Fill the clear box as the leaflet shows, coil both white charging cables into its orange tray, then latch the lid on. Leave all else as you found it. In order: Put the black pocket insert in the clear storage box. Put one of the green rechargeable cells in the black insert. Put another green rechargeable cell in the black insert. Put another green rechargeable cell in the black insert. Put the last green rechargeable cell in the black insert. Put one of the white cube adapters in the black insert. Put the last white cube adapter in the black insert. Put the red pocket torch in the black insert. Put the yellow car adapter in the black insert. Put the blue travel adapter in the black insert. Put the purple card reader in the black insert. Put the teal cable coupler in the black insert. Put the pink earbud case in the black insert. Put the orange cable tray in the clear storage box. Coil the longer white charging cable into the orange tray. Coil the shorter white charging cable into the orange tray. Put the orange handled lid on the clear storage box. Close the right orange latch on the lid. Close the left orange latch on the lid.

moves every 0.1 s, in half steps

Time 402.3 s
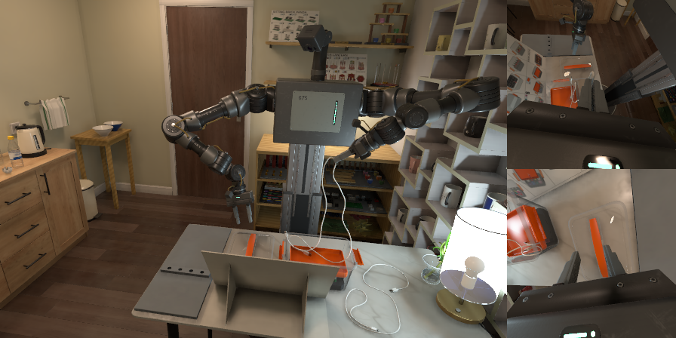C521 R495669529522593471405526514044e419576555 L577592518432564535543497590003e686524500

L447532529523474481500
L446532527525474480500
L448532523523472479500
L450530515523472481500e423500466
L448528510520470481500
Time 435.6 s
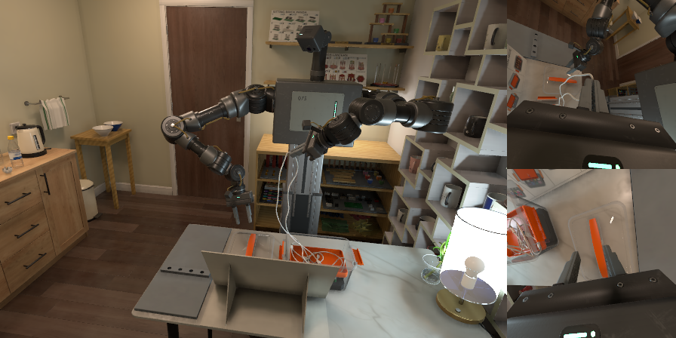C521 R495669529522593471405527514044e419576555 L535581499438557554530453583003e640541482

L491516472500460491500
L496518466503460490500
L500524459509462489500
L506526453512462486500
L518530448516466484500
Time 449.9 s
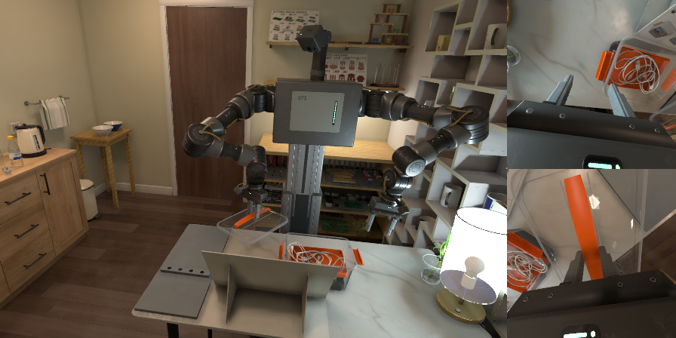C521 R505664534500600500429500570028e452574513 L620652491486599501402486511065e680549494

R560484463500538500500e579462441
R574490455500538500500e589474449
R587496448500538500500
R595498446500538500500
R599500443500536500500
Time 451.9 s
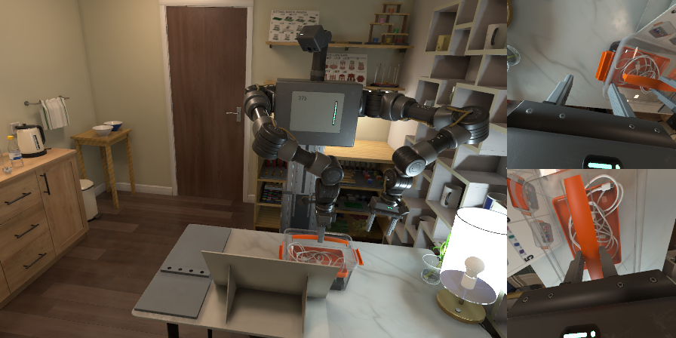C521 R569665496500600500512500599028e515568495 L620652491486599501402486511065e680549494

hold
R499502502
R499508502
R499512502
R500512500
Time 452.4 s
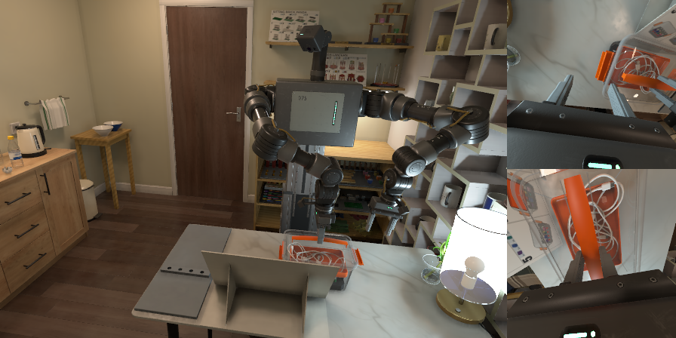C521 R569667496500600500512500599028e515569496 L620652491486599501402486511065e680549494

R500510500
R500510500
R499510502
R500512500
R500512500
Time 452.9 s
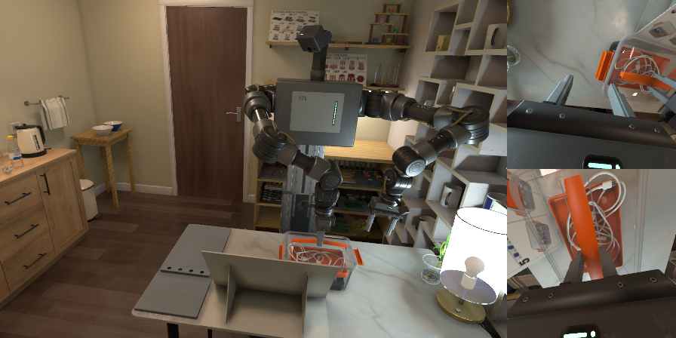C521 R569670496500600500512500599028e515571496 L620652491486599501402486511065e680549494

R498512499
R499510502
R499512502
R500512500
R500510500
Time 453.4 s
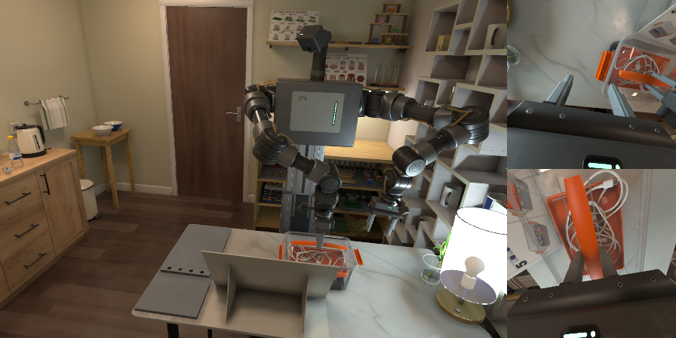C521 R569672496500600500512500599028e515573497 L620652491486599501402486511065e680549494

R500500500
hold
hold
hold
hold
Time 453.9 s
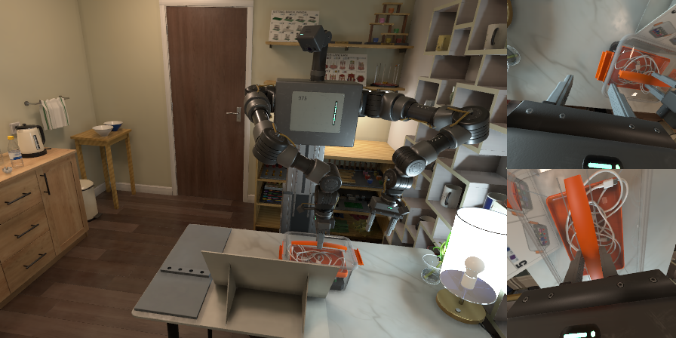C521 R569672496500600500512500599028e516573497 L620652491486599501402486511065e680549494

hold
R499500502500500500512
hold
hold
hold
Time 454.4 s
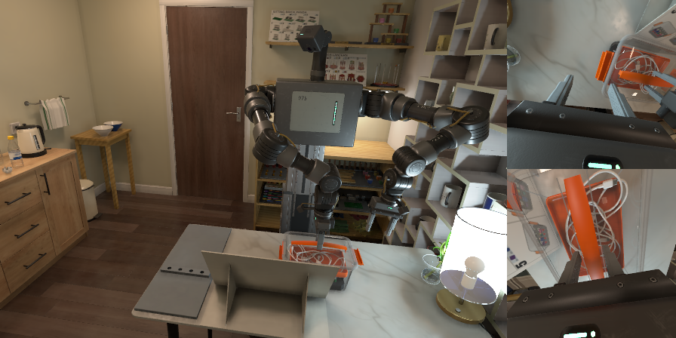C521 R568672496500600500512500599040e515573497 L620652491486599501402486511065e680549494

R498492499
R498468499
R489448499498498499500
R462450499493488496500
R431468500487476495525
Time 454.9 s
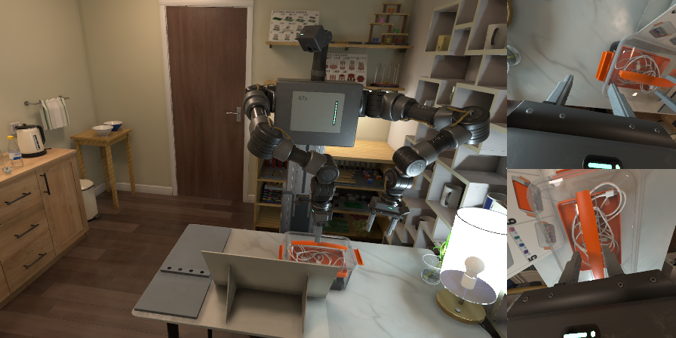C521 R564663496502600497506503600040e510568495 L620652491486599501402486511065e680549494

R412486501482470495500
R406496500480468495500e402482499
R404502499479466497500
R409502499479466497500 L501504503497500501500
R408500501478466499500 L503514511491498504500
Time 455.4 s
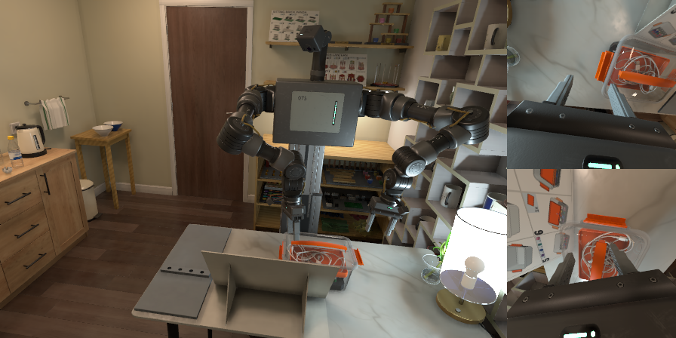C521 R540663496508598480478522595065e485564496 L620653491485599500402486511065e681549495

R406500500478466499500 L503524520483496509500
R406500500477466501500 L503534531475492516500
R406500500474468501500e370506559 L503542536470492520500
R405500501473468503500e364508577 L505544540468490521500
R409500502475468504500 L505544540465490521500
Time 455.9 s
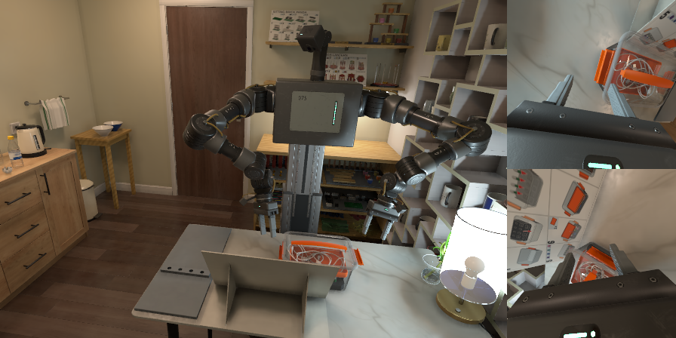C521 R516662496515591462452540578065e453566509 L620662499472593476404474509065e694563506

R417502504475470504500 L505542540468490521500
R431504509475470504500e384540627 L507538536469492519500
R460514526474470506500e415560622 L508538534469492519500
R496524544474472506500 L510538531466490520500
R523530557474474506500 L512540532468490521500
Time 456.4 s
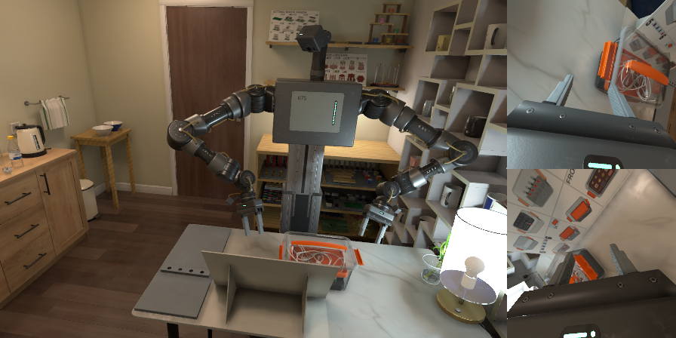C521 R506666503522583449433551554065e429577536 L621672508461578452409461510065e707586533

R532534557474476509500 L514540533469492519500
R536536562472474509500 L499548522475492516500
R539538568471474511500 L474564501488494509500e455570511
R539542573468474512500 L459568484497496505500e445560483
R540544571469476514500 L459552475
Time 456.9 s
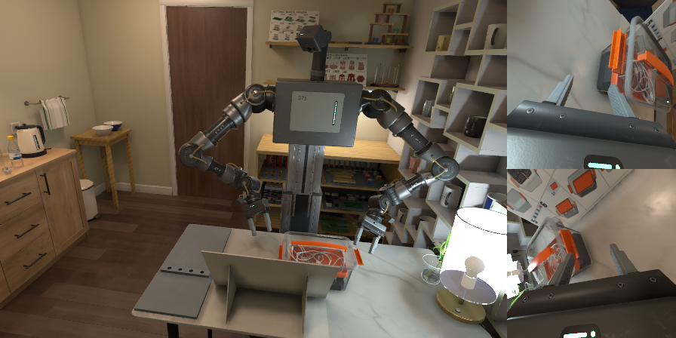C521 R514676519527572436418552525065e434603557 L617687510456568440412453511065e700603542

R546548549473478515500 L473530478
R554556514483482513500 L486514488
R552556481491488508500e557540477 L498506496
R542548466
R526532471
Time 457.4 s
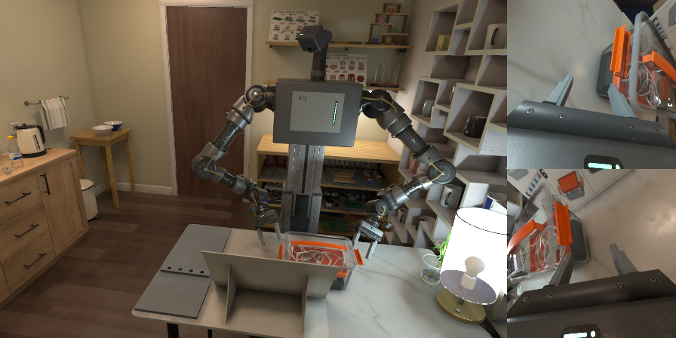C521 R525688519528567432412547510065e447617560 L615690507457568440412453511065e696606540

R512516484
hold
hold
hold
hold
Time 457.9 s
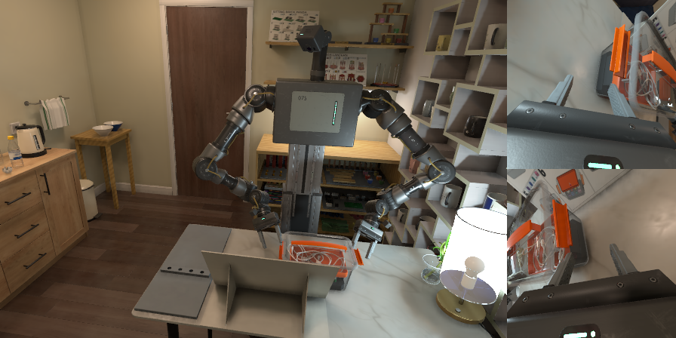C521 R526689518528567432412547510065e449618558 L615690508457568440412453511065e696606540

hold
R502500501
R504504498 L497502498
R508510491 L493510492
R511518481 L489518482
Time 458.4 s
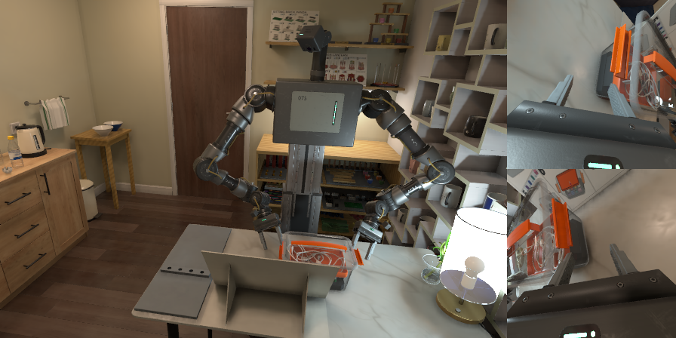C521 R527691517528567432412547510065e450619558 L614691506457568440412453511065e695607539

R510524474 L485526478
R512528470 L483528474
R511528472 L482528476
R505518480 L490518481
R492504493 L506504490
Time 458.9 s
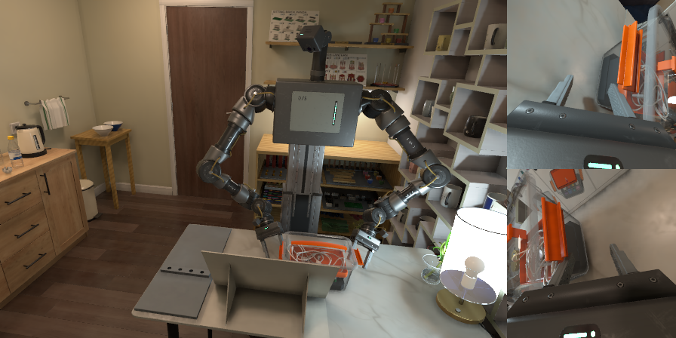C521 R529697511528567432412547510065e454620554 L611697501457568440412453511065e690610536

R481492501 L518492496
R477488503 L522486498
R478486502 L522486498
R480486503 L520486497
R484482500 L517484498
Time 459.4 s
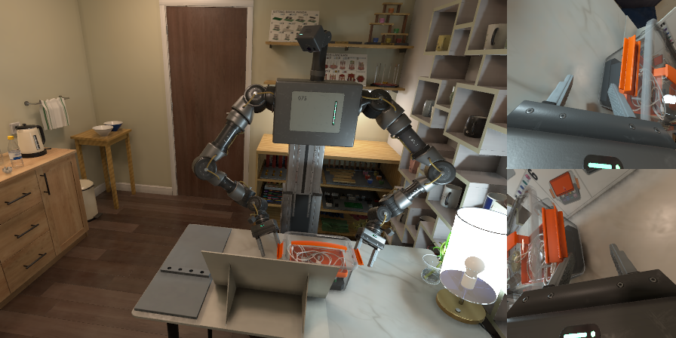C521 R524694511528568432412547510065e449617555 L616694500457568441412453511065e694607537

R488474500e482484495 L514476499
R493468501e486484492 L507468499
R498464499 L504466500
R499464497 L502464497
R498466492 L501466489e512480491
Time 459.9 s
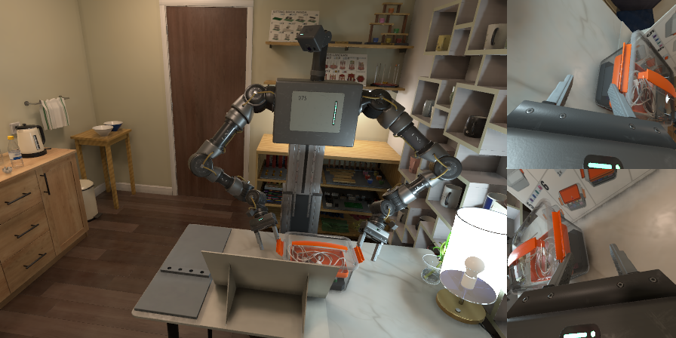C521 R523686511528568432412547510065e445613554 L617686500457568440412453511065e699602537

R494470485 L499470486e510480487
R496472482 L497474485e507484488
R503478486 L495478488e505488491
R508484491 L492484491
R512490495 L488490498
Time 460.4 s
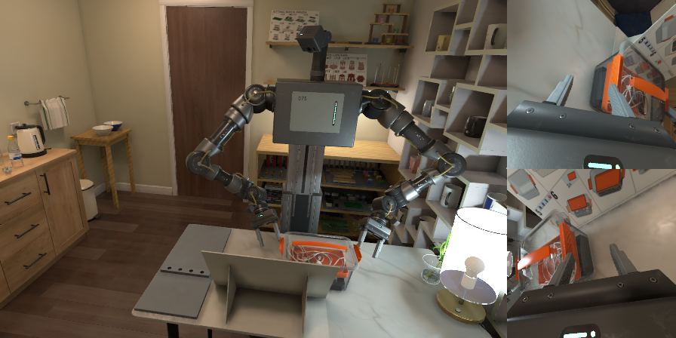C521 R523680508528568432412547510065e443610552 L616680497457568441412454511065e700598534

R515496497 L484496500
R517498498 L484498500
R517500498501500498500 L481498501501500503500
R513502498 L484500500
hold
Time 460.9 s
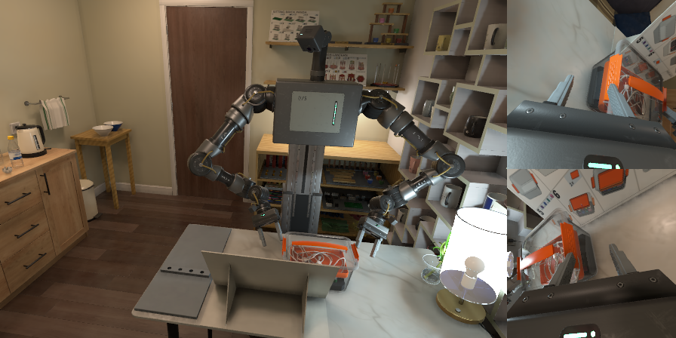C521 R525679508528568432412547511064e445611551 L614680497457568440412453510064e699599534

hold
hold
R491494511 L511494509
R475486527500498500540 L529484521500500500540
R466470547500500500540 L542468540500500500540
R466458564500500500540 L545458555500500500540
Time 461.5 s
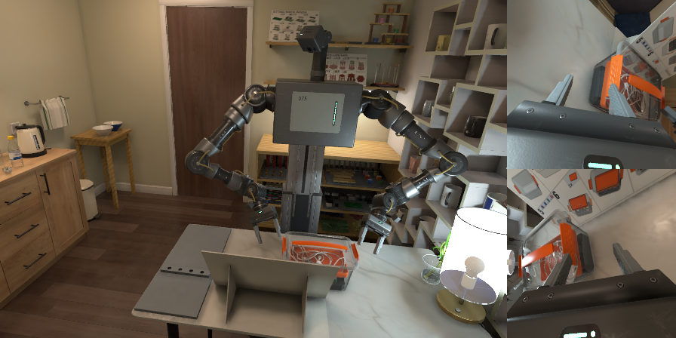C521 R521677512528568432412547511083e441610556 L619677501457568441412453510073e704596537

R472452569500500500527e476496555 L543452561499500502537
R476452567 L539452561
R483460555 L530460549
R487472539e488506562 L521472535
R492484523 L511486520
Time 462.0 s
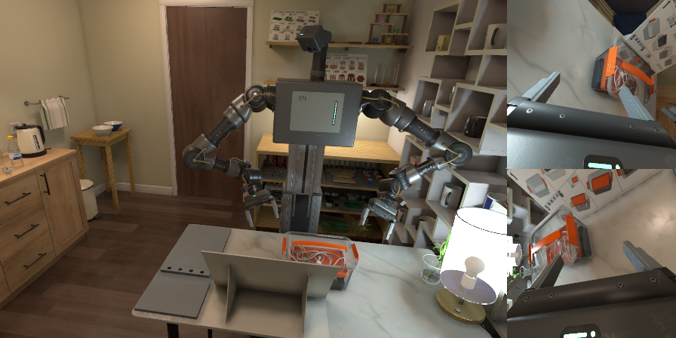C521 R516666527528568433412547511110e435610570 L628666514456568440413453510110e713588548

L507494508
hold
R500500500 L501500498
hold
hold
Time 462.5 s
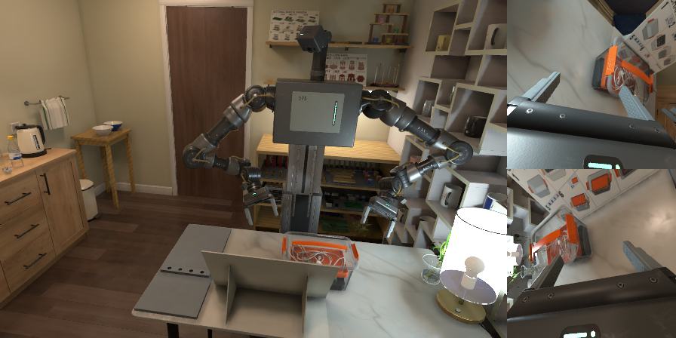C521 R515665529528568432412547511110e435610573 L629665515456567440413453510110e714588549

hold
hold
hold
hold
hold
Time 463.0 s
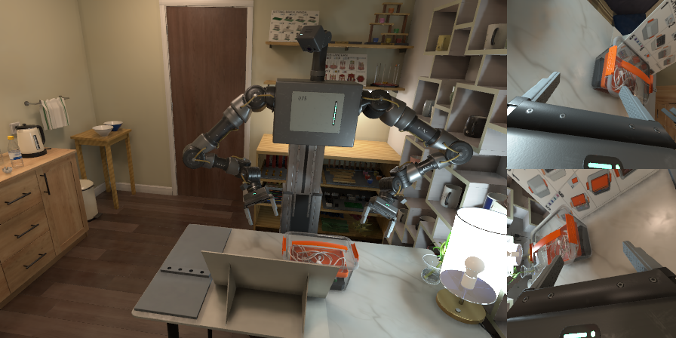C521 R515665529528568432412547511110e435610573 L629665515456567440413453510110e714588549

hold
hold
hold
hold
hold
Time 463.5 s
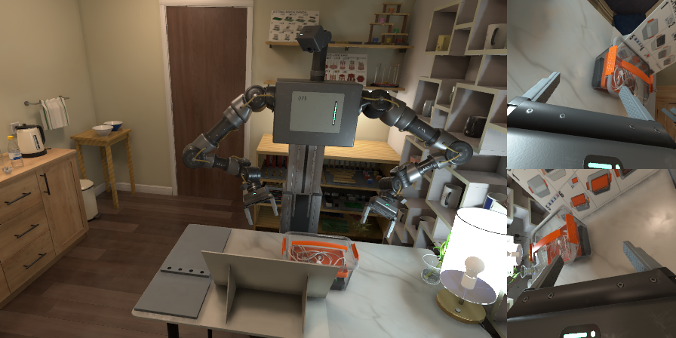C521 R515665529528568432412547511110e435610573 L629665515456567440413453510110e714588549

done
